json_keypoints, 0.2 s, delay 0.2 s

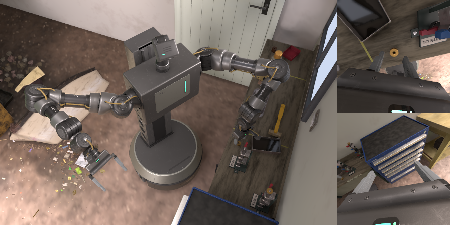R 352 -467 334, 83 20 -52, 20 -98 -6, 110. L 443 230 50, 0 0 -100, 2 -100 0, 52. Base. Camera 891 -504 1560, -46 29 -84, 57 82 -4
{"right": {"points": [252.7, -490.9, 396.7, 339.1, -403.5, 337.3, 365.0, -530.7, 330.1]}, "left": {"points": [443.2, 230.0, 169.7, 443.5, 194.2, 49.6, 441.9, 265.9, 49.7]}, "base": [0.0, 0.0, 0.000]}

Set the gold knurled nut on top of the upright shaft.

{"right": {"points": [253.1, -490.7, 396.7, 339.5, -403.3, 337.3, 365.3, -530.5, 330.1]}, "left": {"points": [442.4, 229.5, 136.6, 443.5, 194.4, 16.4, 441.9, 266.0, 16.8]}, "base": [0.1, 0.0, 0.000]}
